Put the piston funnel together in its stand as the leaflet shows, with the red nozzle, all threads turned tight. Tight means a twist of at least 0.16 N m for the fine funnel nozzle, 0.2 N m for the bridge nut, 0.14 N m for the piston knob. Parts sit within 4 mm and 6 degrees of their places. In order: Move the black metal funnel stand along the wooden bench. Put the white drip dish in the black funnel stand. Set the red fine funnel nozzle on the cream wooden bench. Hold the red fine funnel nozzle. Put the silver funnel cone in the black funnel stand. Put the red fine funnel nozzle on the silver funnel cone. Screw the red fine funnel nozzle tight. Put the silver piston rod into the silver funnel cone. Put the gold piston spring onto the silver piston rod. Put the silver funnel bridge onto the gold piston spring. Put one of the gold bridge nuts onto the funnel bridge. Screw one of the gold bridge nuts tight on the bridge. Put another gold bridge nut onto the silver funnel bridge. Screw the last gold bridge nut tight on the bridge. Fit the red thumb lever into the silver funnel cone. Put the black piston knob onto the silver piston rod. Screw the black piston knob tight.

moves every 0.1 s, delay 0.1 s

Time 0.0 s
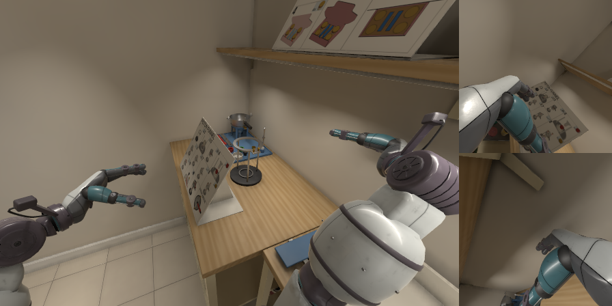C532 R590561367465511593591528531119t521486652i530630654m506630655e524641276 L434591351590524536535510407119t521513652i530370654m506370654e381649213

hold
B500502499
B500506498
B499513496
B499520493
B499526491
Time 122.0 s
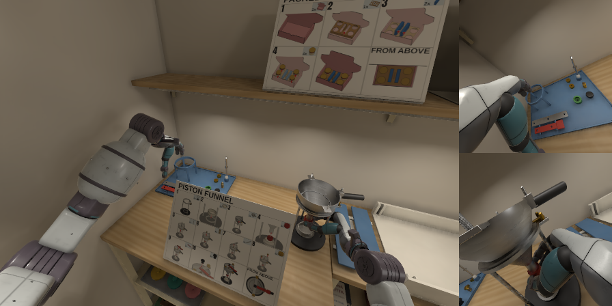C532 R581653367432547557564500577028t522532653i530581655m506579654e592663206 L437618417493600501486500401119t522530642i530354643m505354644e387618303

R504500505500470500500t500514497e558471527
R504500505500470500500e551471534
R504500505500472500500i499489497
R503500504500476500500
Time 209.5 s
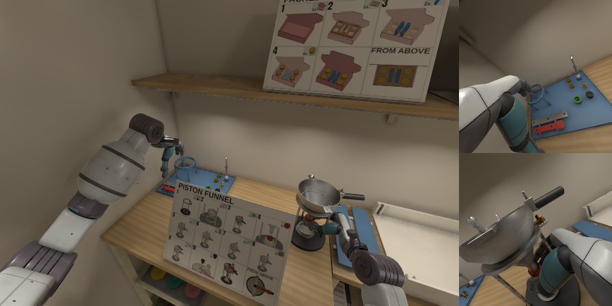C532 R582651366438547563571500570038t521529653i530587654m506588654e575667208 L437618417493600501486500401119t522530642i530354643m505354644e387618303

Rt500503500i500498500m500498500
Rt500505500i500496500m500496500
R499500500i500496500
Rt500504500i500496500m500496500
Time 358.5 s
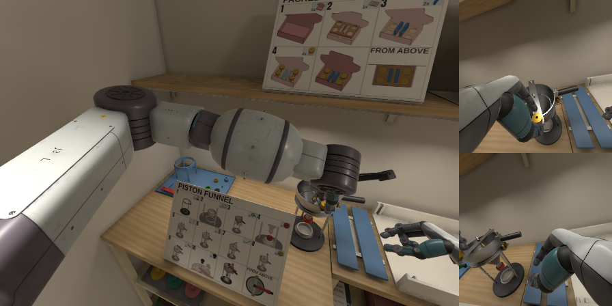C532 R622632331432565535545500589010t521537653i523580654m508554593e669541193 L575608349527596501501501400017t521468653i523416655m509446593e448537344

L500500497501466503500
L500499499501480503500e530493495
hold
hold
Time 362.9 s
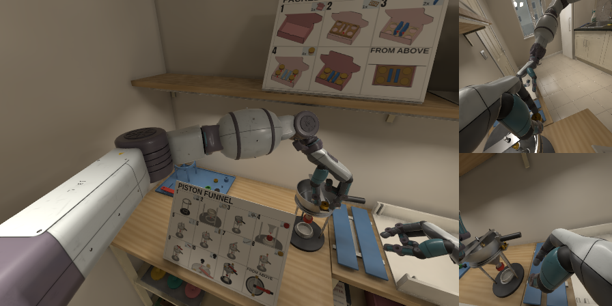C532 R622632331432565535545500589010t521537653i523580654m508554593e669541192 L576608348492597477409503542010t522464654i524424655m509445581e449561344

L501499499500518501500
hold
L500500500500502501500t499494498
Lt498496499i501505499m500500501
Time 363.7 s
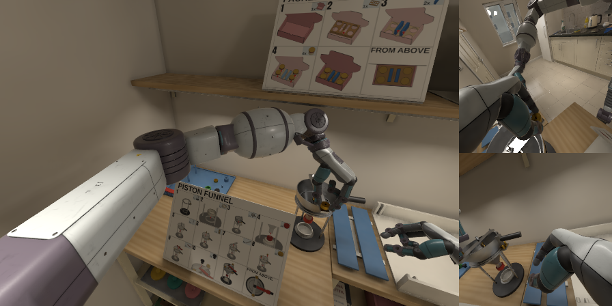C532 R622632331432565535545500589010t521537653i523580654m508554593e669541192 L576608348486597479420502560011t521465654i524424656m509445582e460562343

Lt500501500i499499500
Li499499500
Lt500502500i499498500
Lt500504500i499496500
hold
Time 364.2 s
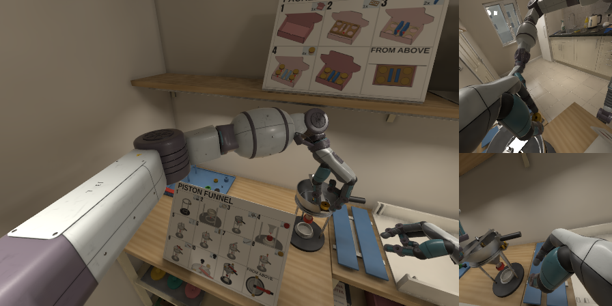C532 R622632331432565535545500589010t521537653i523580654m508554593e669541192 L576608348486597479420502560014t521467654i523422655m509445581e460562343

Lt500500499i500497500m500502504
Lt500497499m500502505
Li500499499m500502506
Lt500498500m500499507
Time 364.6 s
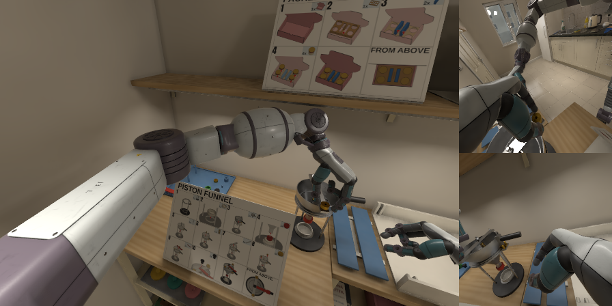C532 R622632331432565535545500589010t521537653i523580654m508554593e669541192 L576608348486597479420502560015t521468653i523418655m509447585e460562343

Lm500499506
Lm500498504
L499500501500490500500m500499502
L498500501500476500500
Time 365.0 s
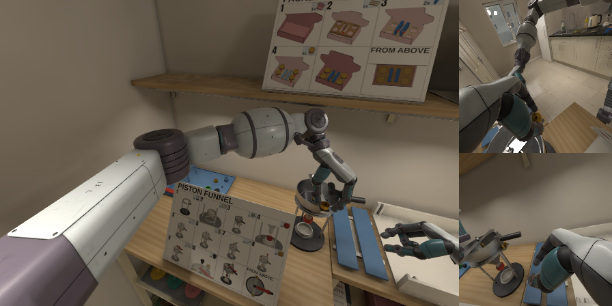C532 R622632331432565535545500589010t521537653i523580654m508554593e669541192 L576608348486597479420502560015t521467653i523418655m509446591e460562343

L497500502500464500500t500499500e452492503
L496499502500458500500
L496498501500457500500
L498499499500462499500e461472499
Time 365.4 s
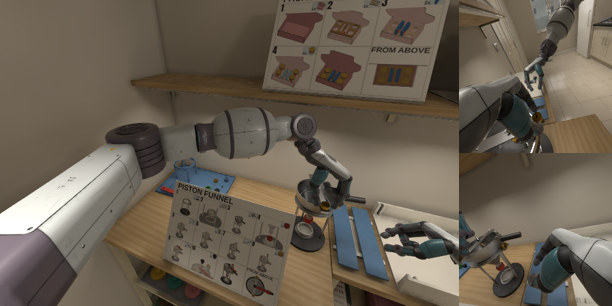C532 R622632331432565535545500589010t521537653i523580654m508554593e669541192 L576608349497597475401500513014t521466653i523418655m509445592e445558344

L499499499500466498500
L499500500501468499500m500500501
L498500500501469499500
L498499499500470499500e492476497
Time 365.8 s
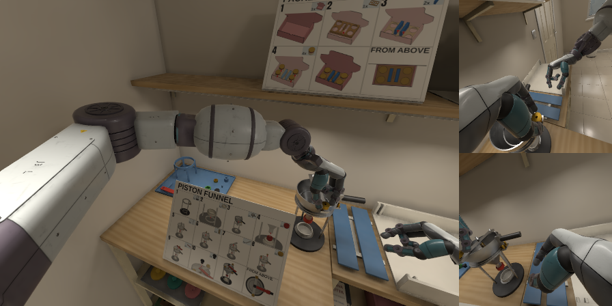C532 R622632331432565535545500589010t521537653i523580654m508554593e669541192 L575608349509597477406501466014t521466653i523418655m509445592e432546343

L498500499500471500500
L499500499500469501500
L499500498501467501500
L499500498501465500500
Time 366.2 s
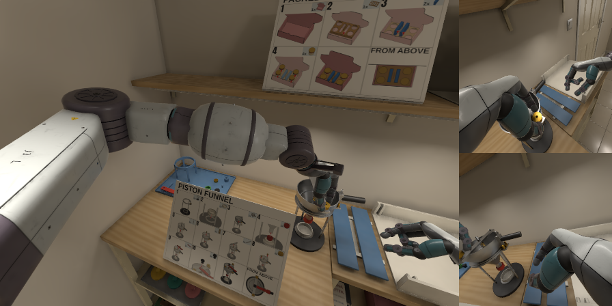C532 R622632331432565535545500589010t521537653i523580654m508554593e669541192 L575608349519597482429501430014t521466653i523418655m509445593e431538343

L499500498501460501500
L499500498501455501500e538499503
L500500497501451501500
L501500497501449502500e560498500
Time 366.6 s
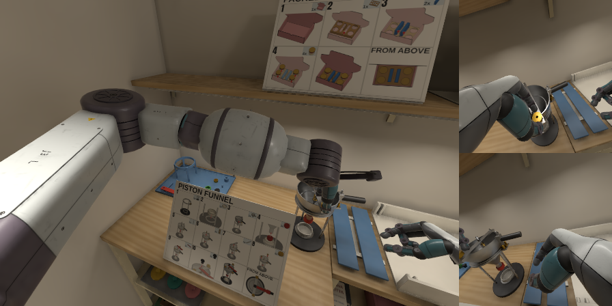C532 R622632331432565534545500589010t521537653i523580654m508554593e669541192 L575608349526596495479501402014t521466653i523418655m509445593e439539343

L502501497501452503500
L502500497501457503500e558502495
L501501498501470503500
L500499499501486502500
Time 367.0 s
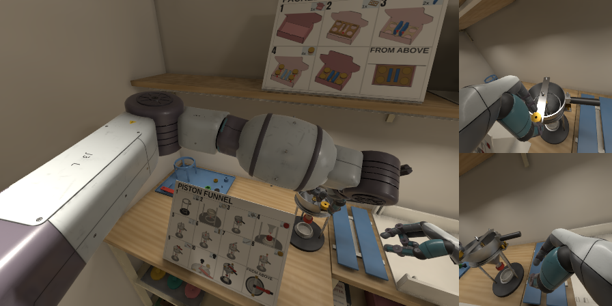C532 R621633331432565535545500589010t521537653i523580654m508554593e668541192 L574608348524596511541500409015t521467653i523418655m509445593e460540343

hold
hold
hold
Lt500498499
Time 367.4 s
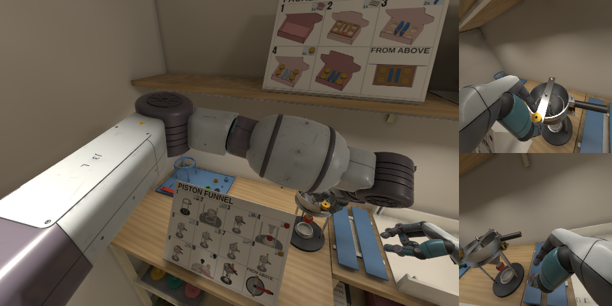C532 R622632331432565535545500589010t521537653i523580654m508554593e669541192 L575608348522597513547502412015t522467653i523418655m509445593e466541342

hold
Lt500499500i500501500
Lt500501500i500504500
L500500501
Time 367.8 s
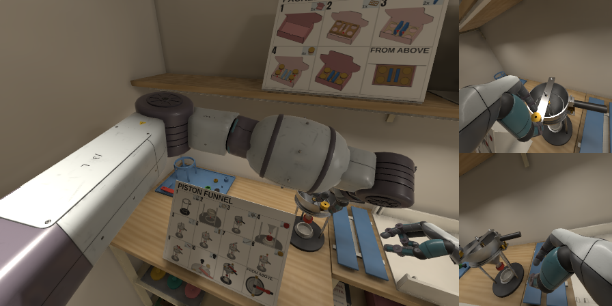C532 R622632331432565535545500589010t521537653i523580654m508554593e669541192 L575608348522597513546502411014t521466653i523418655m509445593e466541342

Li500504500
Li500504500
Li500504500
Li500504500
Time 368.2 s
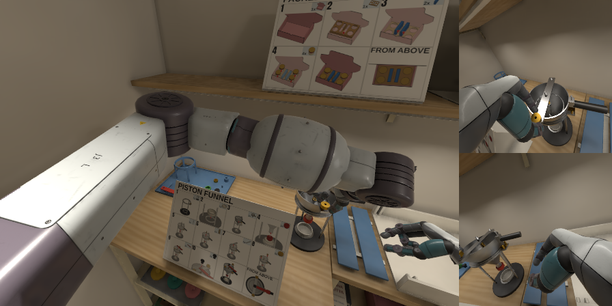C532 R622632331432565535545500589010t521537653i523580654m508554593e669541192 L575608348522597513547502411013t521467653i523423655m509445593e466541342

Lt500497499i500502499m500500499
Lt500496500m500500496
Lt500495500i500503499
Lm500500496
Lm500500496
L499500500500502500500
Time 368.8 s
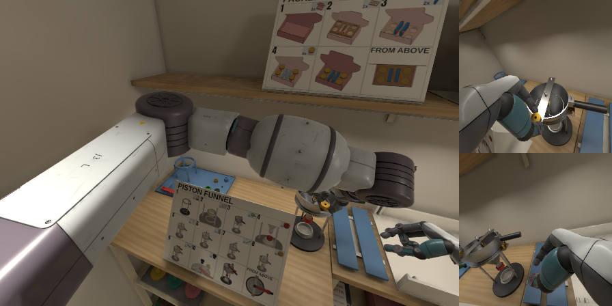C532 R622632331432565535545500589010t521537653i523580654m508554593e669541192 L575608348522597513546502411011t521466653i523423655m509445589e466541342

L499500501500510500500i501504499
L499500501500519500500
L499500502500527500500e468493503
L499500502500531499500m500500499
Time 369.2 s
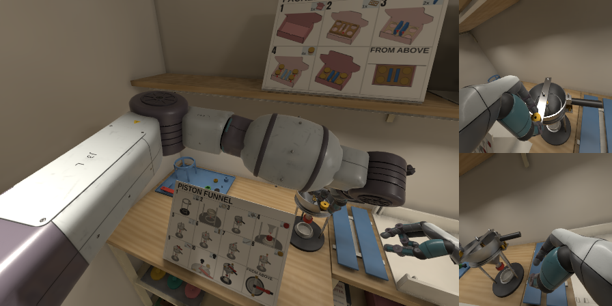C532 R622632331432565535545500589010t521537653i523580654m508554593e669541192 L575608348523597510535502406011t522466654i524424655m509445586e461540343

L499499502500533499500t500495499i500505499e458496502
L500500502499534499500t500494499i500505499m500500498
L501500502499535499500i501506499m500500497e460501500
L501500502499534498500t500493498i501507498
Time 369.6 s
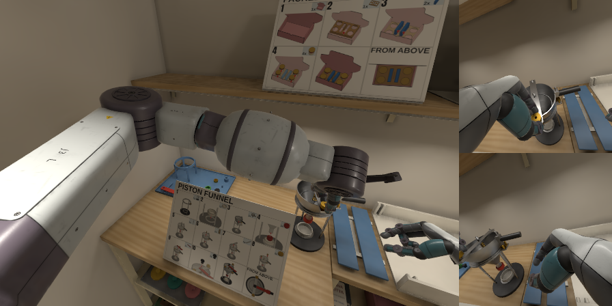C532 R622632331432565535545500589010t521537653i523580654m508554593e669541192 L575608349524597500490502400010t522465654i524424655m509445585e447538344

L500499502500534498500m500500498e467501498
L501500502499534498500m500500498
L501499501499534498500
L501500501499534498500e485499498
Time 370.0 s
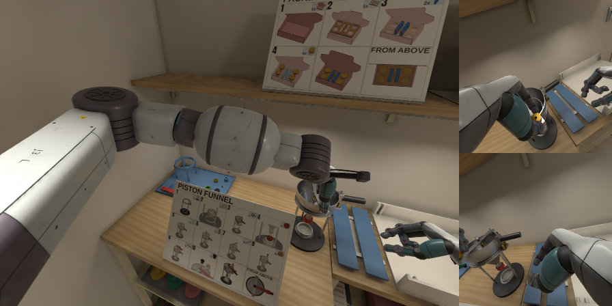C532 R622632331432565535545500589010t521537653i523580654m508554593e669541192 L575608349521597488446502416010t522465653i524425655m509445582e435538343

L502499501499532499500e494491498
L502499502499530499500
L502499501499529498500e501512501
L502499501499528498500e502532503
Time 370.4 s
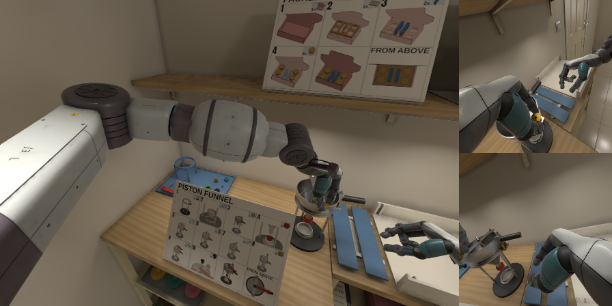C532 R622632331432565535545500589010t521537653i523580654m508554593e669541192 L575608349513597480415501448010t522465653i524425655m509445581e432537343

L502499501499529499500
L502500501499531499500
L503499500500533499500
L503499499500534500500
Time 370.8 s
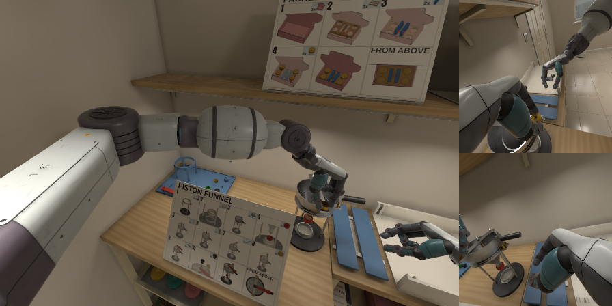C532 R622632331432565535545500589010t521537653i523580654m508554593e669541192 L576608349505597476401502487010t522465653i524425655m509445581e435550343

L503500499499534500500e537521501
L503499499499534500500
L502500499499532500500
L502499499500529501500e540503497
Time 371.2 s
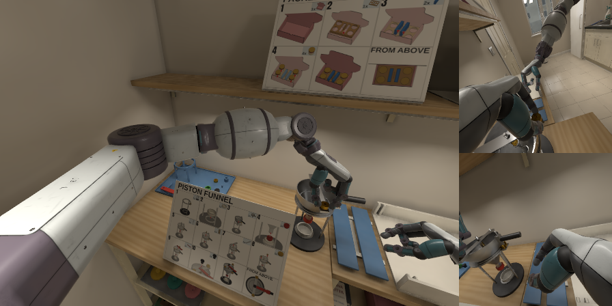C532 R622632330432565535545500589010t521537653i523580654m508554593e669541192 L576608348494597476406502534010t522465653i524425655m509445581e447560344

L502499499500521501500
L501499499500511501500
L500500500t499494499i501505499
Lt499496499i501503499m500500501
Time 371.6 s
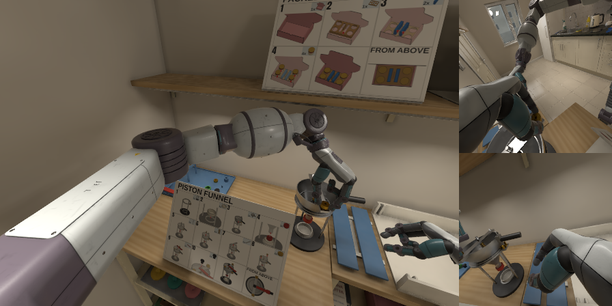C532 R622632331432565535545500589010t521537653i523580654m508554593e669541192 L576608348487597479420502560010t522465653i524425655m509445581e459562343

Li501504499m500500502
Lt499496499m500500503
hold
Lt499497499i500504499
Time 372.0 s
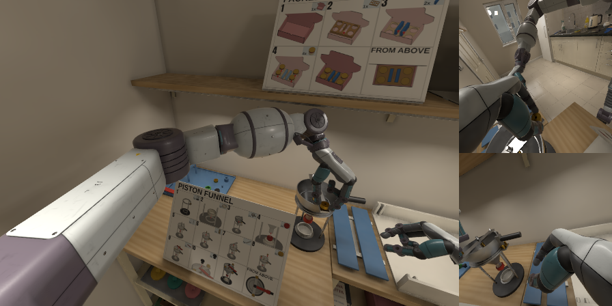C532 R622632331432565535545500589010t521537653i523580654m508554593e669541192 L576608348486597479420502560010t522465653i524424655m509445583e460561343

Lt500499500i500501500m500500499
Lt500501500i500499500
L500500500
Lt500501500i500499500
